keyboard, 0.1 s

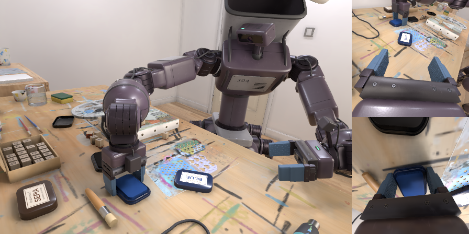R -108 370 470, -1 100 1, 72 0 69, 71. L 273 288 477, -96 23 17, 17 -2 99, 94. Camera 382, 2 37 93, 100 -6 0

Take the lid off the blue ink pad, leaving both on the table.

R> z20
